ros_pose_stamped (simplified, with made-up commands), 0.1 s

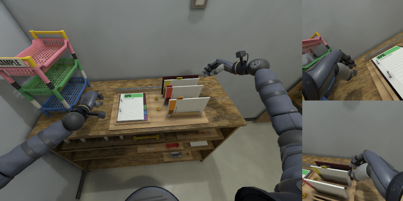R 651 -390 201, 20 65 -73, 98 -16 12, 10, tips 15 34 125, 21 59 125, 4 59 125, -12 59 122, -28 61 109. L 609 201 107, 55 -15 -82, -83 5 -56, 8, tips 15 -35 124, 21 -58 126, 4 -58 125, -12 -59 122, -28 -61 109. Base. Head -8 48. Camera 128 -11 612, 66 -9 -75, -13 -99 0
right_pose: {position: {x: 0.6513, y: -0.3900, z: 0.2010}, orientation: {x: -0.694, y: -0.620, z: -0.313, w: 0.190}}
right_gripper: {position: 0.0100}
right_thumb: {thumb_x: 0.0150, thumb_y: 0.0340, thumb_z: 0.1246}
right_index: {index_x: 0.0213, index_y: 0.0592, index_z: 0.1253}
right_middle: {middle_x: 0.0041, middle_y: 0.0588, middle_z: 0.1251}
right_ring: {ring_x: -0.0123, ring_y: 0.0595, ring_z: 0.1218}
right_little: {little_x: -0.0276, little_y: 0.0614, little_z: 0.1095}
left_pose: {position: {x: 0.6086, y: 0.2015, z: 0.1065}, orientation: {x: -0.643, y: 0.706, z: -0.252, w: 0.160}}
left_gripper: {position: 0.0081}
left_thumb: {thumb_x: 0.0149, thumb_y: -0.0350, thumb_z: 0.1243}
left_index: {index_x: 0.0207, index_y: -0.0580, index_z: 0.1258}
left_middle: {middle_x: 0.0041, middle_y: -0.0582, middle_z: 0.1248}
left_ring: {ring_x: -0.0125, ring_y: -0.0594, ring_z: 0.1218}
left_little: {little_x: -0.0278, little_y: -0.0608, little_z: 0.1094}
base: {forward: 0.0000, left: 0.0000, turn_left: 0.000}
head: {pan: -0.133, tilt: 0.845}

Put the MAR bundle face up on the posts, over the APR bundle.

right_pose: {position: {x: 0.6510, y: -0.3928, z: 0.1973}, orientation: {x: -0.695, y: -0.619, z: -0.312, w: 0.188}}
right_gripper: {position: 0.0104}
right_thumb: {thumb_x: 0.0153, thumb_y: 0.0340, thumb_z: 0.1243}
right_index: {index_x: 0.0210, index_y: 0.0585, index_z: 0.1250}
right_little: {little_x: -0.0275, little_y: 0.0611, little_z: 0.1095}
left_thumb: {thumb_x: 0.0148, thumb_y: -0.0354, thumb_z: 0.1242}
left_index: {index_x: 0.0210, index_y: -0.0571, index_z: 0.1250}
left_middle: {middle_x: 0.0041, middle_y: -0.0581, middle_z: 0.1252}
left_ring: {ring_x: -0.0125, ring_y: -0.0600, ring_z: 0.1217}
left_little: {little_x: -0.0277, little_y: -0.0607, little_z: 0.1094}
base: {forward: -0.0001, left: 0.0000, turn_left: 0.000}
head: {pan: -0.132, tilt: 0.842}
